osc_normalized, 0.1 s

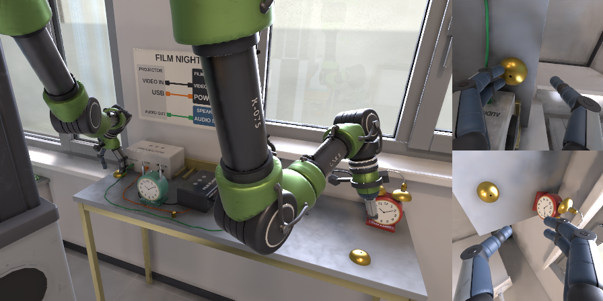R 575 -379 171, 59 -19 -79, 79 32 52, 52, tips 0 -35 146, 12 34 147, -12 34 147. L 502 579 29, 1 -5 -100, -19 98 -5, 75, tips 0 47 146, 12 -45 147, -12 -45 147. Base. Camera -186 -409 578, 78 49 -38, 54 -84 2

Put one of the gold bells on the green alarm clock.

[0.000, 0.000, 0.000, 0.000, 0.000, 0.000, 0.18, 0.000, 0.000, 0.000, 0.000, 0.000, 0.000, 0.000, 0.000, 0.000, -0.004, 0.028, 0.005, 0.019, -0.003, 0.001, -0.19, 0.000, 0.000, 0.000, 0.000, 0.000, 0.000, 0.000, 0.000, 0.000, 0.000, 0.000, 0.000]
